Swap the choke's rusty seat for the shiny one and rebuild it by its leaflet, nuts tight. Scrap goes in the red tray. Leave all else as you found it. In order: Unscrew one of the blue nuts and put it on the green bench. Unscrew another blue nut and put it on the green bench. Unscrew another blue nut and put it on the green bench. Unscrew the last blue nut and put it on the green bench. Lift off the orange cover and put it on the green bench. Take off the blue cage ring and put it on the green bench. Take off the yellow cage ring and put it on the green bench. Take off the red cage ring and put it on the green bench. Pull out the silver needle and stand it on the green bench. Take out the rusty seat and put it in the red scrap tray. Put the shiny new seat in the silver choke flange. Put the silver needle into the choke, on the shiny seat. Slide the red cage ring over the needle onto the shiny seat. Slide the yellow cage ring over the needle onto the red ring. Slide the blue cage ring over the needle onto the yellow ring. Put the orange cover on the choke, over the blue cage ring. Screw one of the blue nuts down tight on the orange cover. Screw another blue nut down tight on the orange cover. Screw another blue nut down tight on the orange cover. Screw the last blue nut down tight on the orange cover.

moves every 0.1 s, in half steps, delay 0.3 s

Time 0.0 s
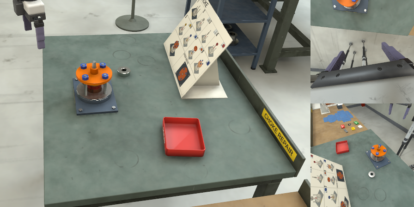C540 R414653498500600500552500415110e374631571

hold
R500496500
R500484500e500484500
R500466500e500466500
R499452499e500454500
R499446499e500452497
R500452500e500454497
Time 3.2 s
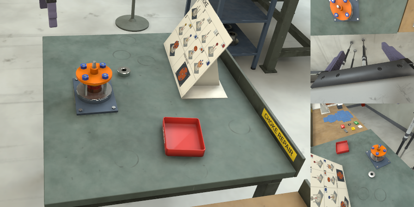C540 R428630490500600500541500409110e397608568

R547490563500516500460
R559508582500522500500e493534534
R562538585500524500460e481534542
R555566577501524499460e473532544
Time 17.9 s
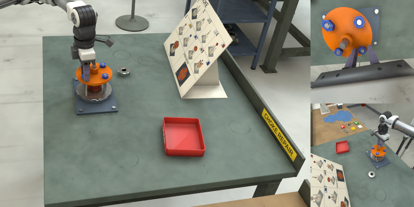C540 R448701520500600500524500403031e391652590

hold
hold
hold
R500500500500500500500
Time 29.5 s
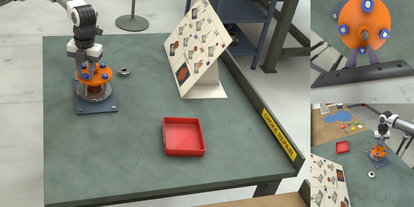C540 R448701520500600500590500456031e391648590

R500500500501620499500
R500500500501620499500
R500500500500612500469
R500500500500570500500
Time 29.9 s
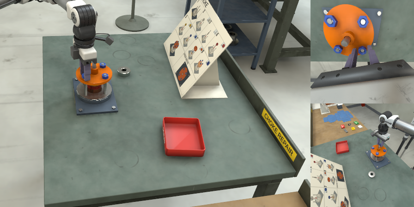C540 R448701520500600499535499406031e391650590

R500500500500526500500
hold
hold
hold
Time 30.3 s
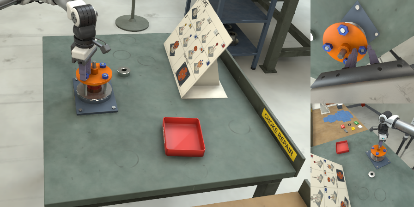C540 R448701520500600500472500404026e391652590

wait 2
R500500500500452500500
R500500500500404500500e500496500
R500500500500382500500
R500500500500380500500
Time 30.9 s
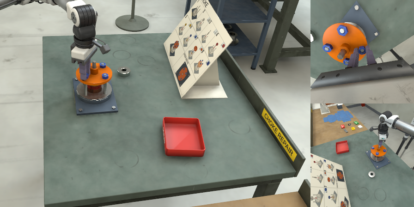C540 R448701520500600500472500404021e391652590

R500500500500380500500
R500500500499380501500
R500500500499380501500
R500500500499382501500e499490499
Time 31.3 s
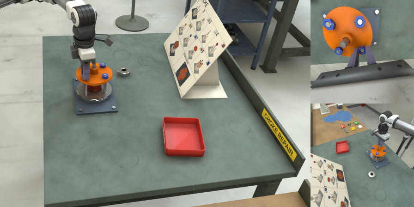C540 R448701520500600500547500412021e391650590

R500500500500382500500
R500500500500380500500e499494501
R500500500500380500500
R500500500499380501500
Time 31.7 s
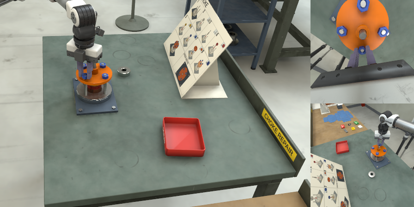C540 R448701520500600500599500489021e391646590

R500500500499380501500
R500500500500380500500
R500500500500380500500
R500500500499380501500
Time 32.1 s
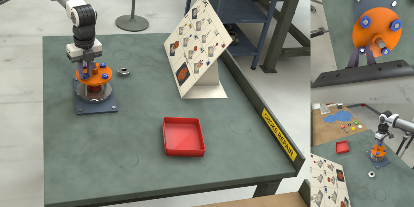C540 R448701520500600500579500561021e391645590

R500500500499380501500
R500500500500380500500
R500500500500382500500
R500498500499382501500e497484497
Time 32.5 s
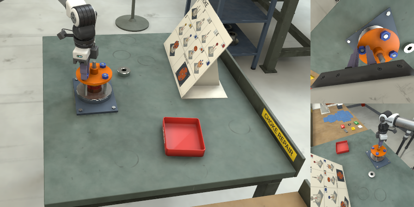C540 R448701520500600500493500600021e390639590

R500498500499380501500
R501496501500380500500
R500496500500380500500
R500494500500388500500
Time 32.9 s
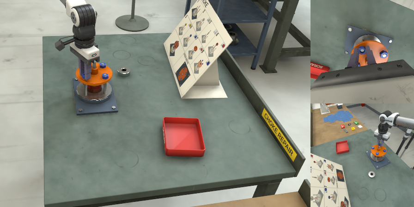C540 R448700520500600500419500559021e389635589

R500498500500428500500
hold
hold
hold
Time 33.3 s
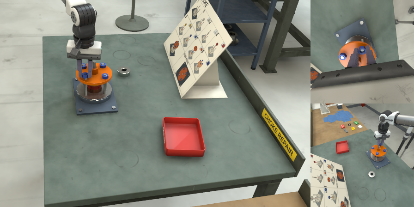C540 R448700520500600500402500481021e389629587

R501474501500508500500e499500501
R507450502500520500500
R528438501500552500500
R554442499500584500500
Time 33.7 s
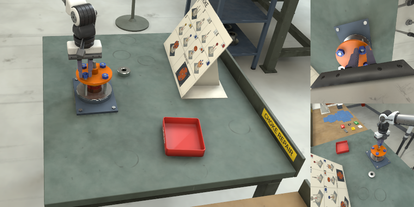C540 R448700520500600500403500477021e389629588

R576464500500602500500
R588492501500608500500
R591516501501610499500
R588530501501610499500
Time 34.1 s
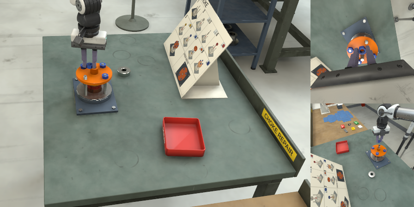C540 R454688520500600500401500512021e391628586

R581546502500610497500
R573564503500610497500
R562586503500606497500
R551602499501602499500
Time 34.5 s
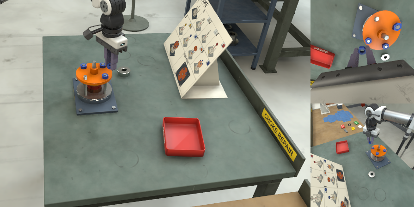C540 R473689520499600500439500579021e404635578

R537610499500588497500
R521606499500572497500
R510590502500552497500
R506570500500536500500
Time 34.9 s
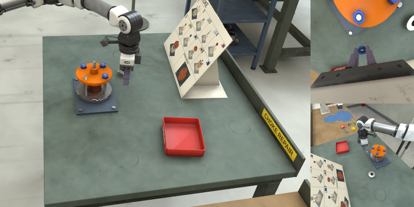C540 R487709520499600500520500598021e413650571

R503548500500522500500
R500532500500510500515
R499516501
hold
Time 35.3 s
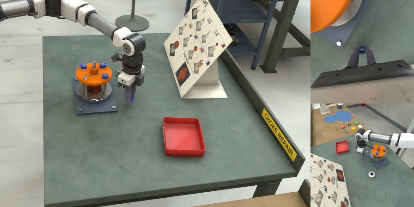C540 R489726520499600500552500585021e414658570

hold
hold
hold
R500476500500510500500e496498504
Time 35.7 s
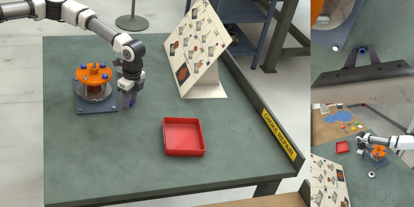C540 R489729520500600500554500584036e414659570

R500448500500524500500e497482506
R497416503500546500497
R490398507500570500500
R482388513500590500500
R474398519500602500500
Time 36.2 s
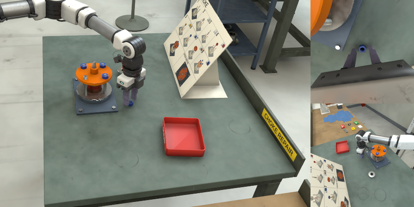C540 R489724520500600500561500579036e414657570

R466414525500606500500
R459432529500608500500
R455450534501608501500
R450462538501608501500
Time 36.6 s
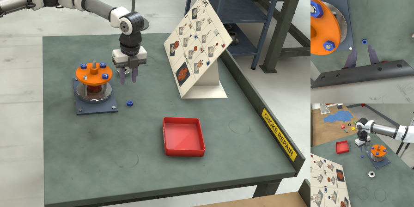C540 R485700523501600500598499520033e408644575

R446476542499608501500
R443486544499606501500
R444496543500602500500
R449504536503596500500
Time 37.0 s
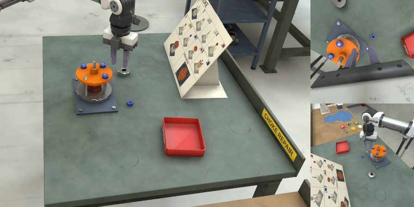C540 R475690531501600500583500445033e399642584

R462514527501572501500
R480518516501548501500
R493512507500524500500
hold
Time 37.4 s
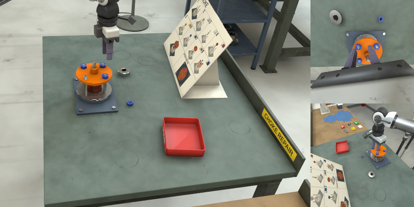C540 R465689539501600500533500406033e390644590

R500500500
hold
hold
R499518499500490500500
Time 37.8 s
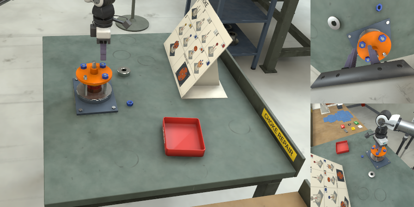C540 R462692541500600500511500401033e387646592

R497534500500482500500
R499540501499486501500
R500538500499494501500
R500532500500498500500
R500524500
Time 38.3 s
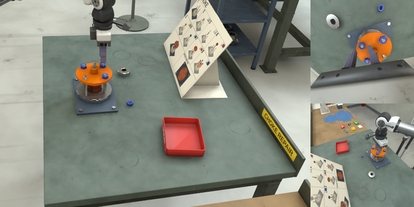C540 R462695541500600500518500402033e387648592

R500512500
hold
hold
R500500500500500500467
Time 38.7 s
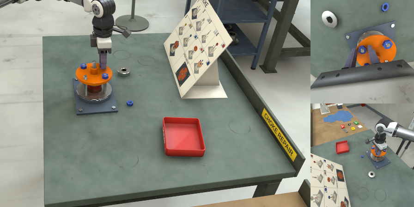C540 R462702541500600500521500402033e387651593

hold
hold
hold
hold
hold
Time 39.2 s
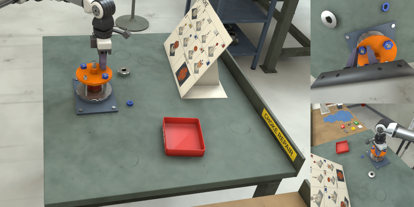C540 R462702541500600500521500402022e387651593

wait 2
R500500500500482500500
R500500500500460500500
R500500500500426500500
R500500500500396500500
R500498500500380500500
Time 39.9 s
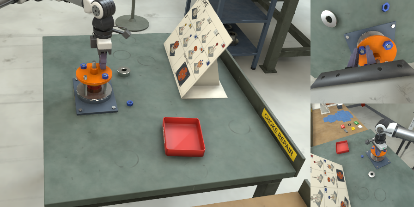C540 R462702541500600500525500403021e387651593

R500498500500378500500
R500500500499378501500
R500500500499378501500e501496499
R500500500500380500500
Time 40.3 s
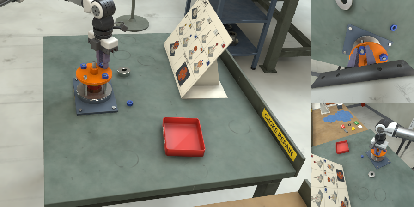C540 R462702541500600500580500440021e387649593

R500500500500380500500
R500500500500378500500
R500498500500378500500
R500498500500378500500
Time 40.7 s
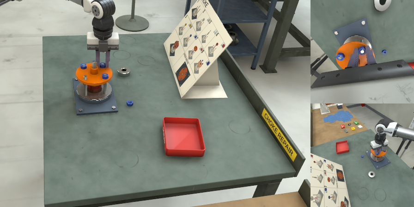C540 R461702541500600500597500524021e387648592

R500498500500378500500
R500500500500378500500e497490500
R500500500500380500500
R500500500500380500500
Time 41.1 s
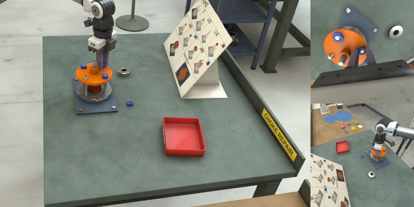C540 R461702541500600500533500595021e386643592

R500500500500378500500
R500500500500378500500
R500498500500378500500
R500498500500378500500e499486499
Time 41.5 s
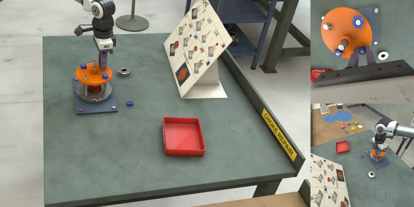C540 R461702541500600500458500591021e386641592

R500500500500378500500
R500500500500380500500
R500500500500388500510
R500500500500428500500
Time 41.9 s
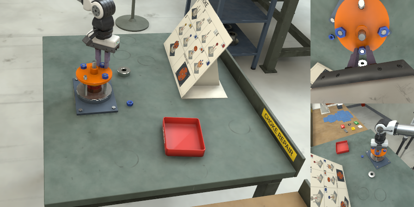C540 R461702541500600500401500513021e386636591

R500500500500472500500
hold
R500500500500508500500
R500500500500548500500
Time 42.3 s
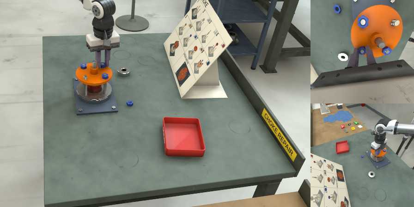C540 R462702541500600500413500451026e386633590

R500500500500592500500
R500500500500616500500
R501498501499620499500
R500500500500620500500
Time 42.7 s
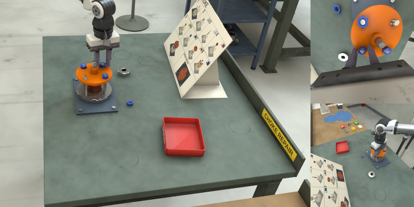C540 R462702541500600500407500462031e386634590

R500500500500620500500e500526506
R500500500500620500500
R499500501500618500500
R500500500499618499500
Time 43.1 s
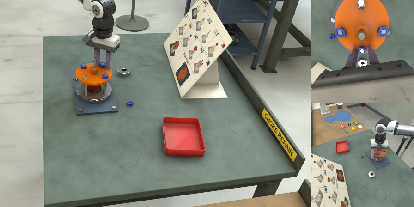C540 R461702541500600500411500545031e386638591

R500500500499620499500
R500500500501620499500
R500500500501620499500
R500500500500620500500
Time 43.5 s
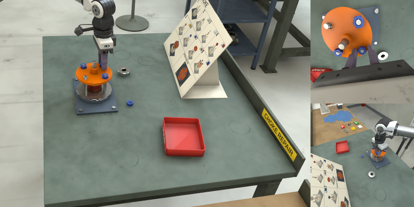C540 R461702541500600500477500597031e386642592

R500500500500618500500
R500500500500618500500
R500500500500620500500e501518501
R500500500500620500500
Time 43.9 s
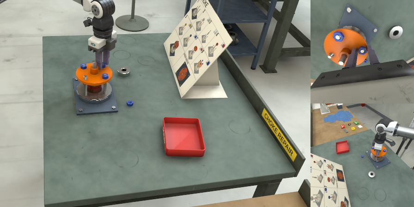C540 R461702541500600500569500573031e386646592

R500502500500620500500
R501500499501620499500
R500500500501620499500
R500500500500618500500
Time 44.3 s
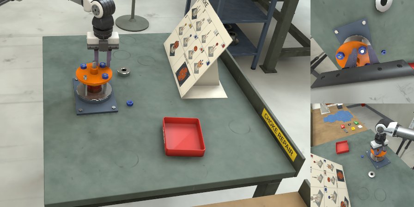C540 R461702541500600500600500494031e387649593

R500500500500618500500
R500500500500620500500
R500500500500612500469e504516499
R500500500500570500500
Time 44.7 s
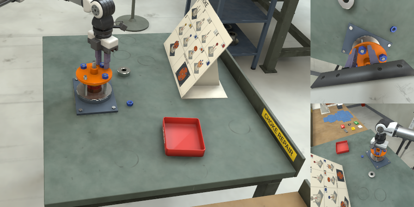C540 R462702541500600500560500420031e387650593

R500500500500528500500
hold
hold
hold
